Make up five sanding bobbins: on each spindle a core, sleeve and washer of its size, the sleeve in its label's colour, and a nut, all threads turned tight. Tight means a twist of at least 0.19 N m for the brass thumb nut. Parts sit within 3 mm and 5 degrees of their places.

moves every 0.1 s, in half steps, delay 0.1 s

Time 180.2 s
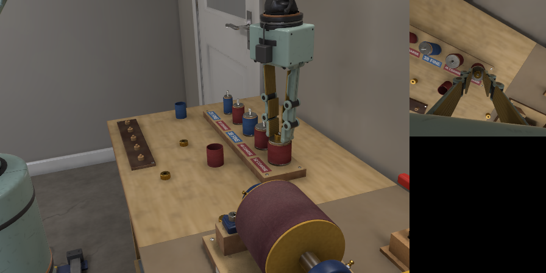C524 R540596475500600500571500430035e454431464

R500500500500422500500
R500500500500422500500
R500500500500422500500
R500500500500422500500
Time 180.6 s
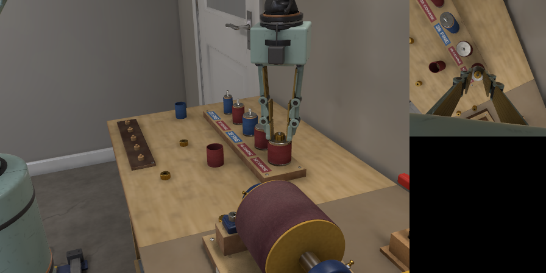C524 R540596475500600500599500483035e454431464

R500500500500424500500
R500500500500424500500
R500500500500422500500
R500500500500422500500
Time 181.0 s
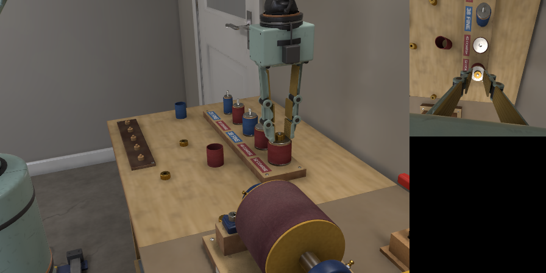C524 R540596475500600500591500542035e454431464

R500500500500422500500
R500500500500422500500
R500500500500424500500
R500500500500424500500
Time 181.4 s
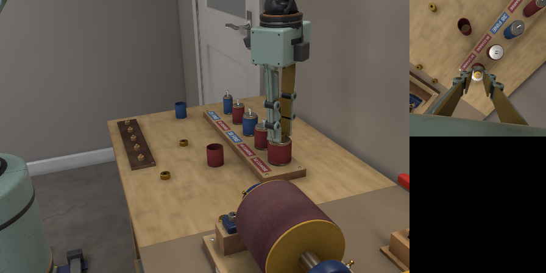C524 R540596475500600500552500586035e454431464

R500500500500422500500
R500500500500422500500
R500500500500420500500
R500500500500420500500
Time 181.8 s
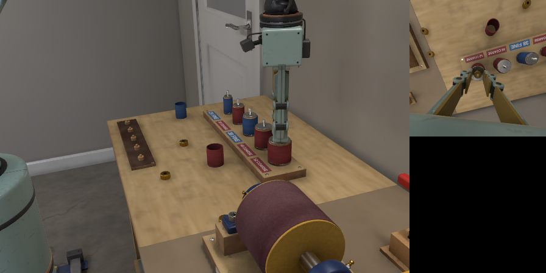C524 R540596475500600500493500600035e454431464

R500500500500422500500
R500500500500422500500
R500500500500422500500
R500502500500422500500
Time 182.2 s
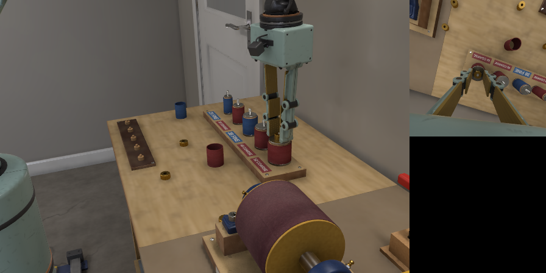C524 R540596475500600500438500578035e454431464

R500502500500420500500
R500500500500420500500
R500498500500422500500
R500500500500422500500
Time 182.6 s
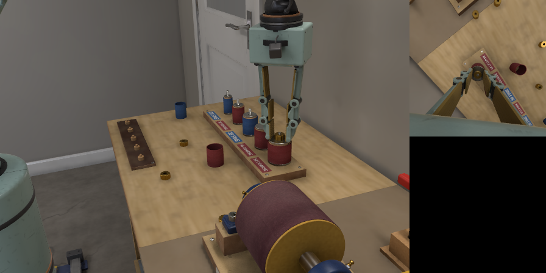C524 R540596475500600500404500528035e454431464

R500500500500420500500
R500500500500420500500
R500500500500420500500
R500500500500420500500
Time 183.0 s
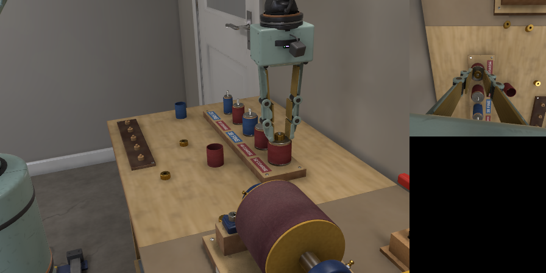C524 R540596475500600500406500467035e454431464

R500500500500428500500
R500500500500438500500
R500500500500452500500
R500500500500466500500
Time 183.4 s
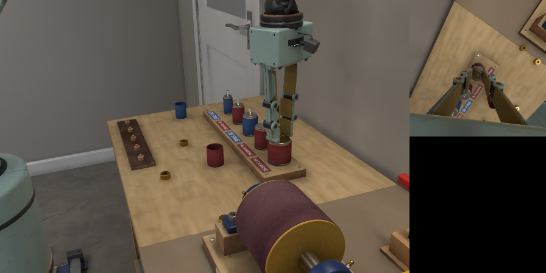C524 R540596475500600500432500427035e454431464

R500500500500482500500
hold
hold
R500500500500502500476
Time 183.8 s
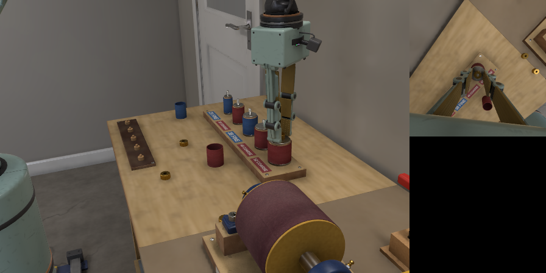C524 R540596475500600500438500422035e454431464

hold
hold
hold
R500500500500506500500
